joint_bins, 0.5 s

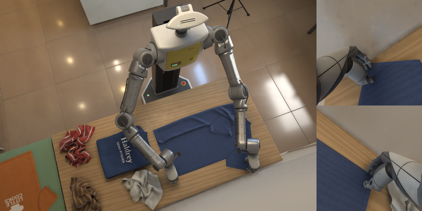R joints 47 46 -51 67 -134 48 -145, 744 -278 817, 0 0 -100, 100 -1 0, 27, tips 15 29 134, 25 73 136, 6 73 136, -11 73 131. L joints 55 18 -41 39 30 -46 30, 859 221 817, 0 0 -100, -100 0 0, 27, tips 15 -29 134, 25 -72 135, 6 -73 135, -11 -73 131. Torso joints 782. Base. Camera 780 -403 2459, -31 12 -94, 34 94 0

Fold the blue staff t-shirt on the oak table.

127 129 128 131 127 129 130 37 129 132 128 128 122 128 128 121 128 128 122 128 125 129 129 134 126 126 130 37 129 123 128 128 133 128 128 134 128 128 133 128 128 128 128 128
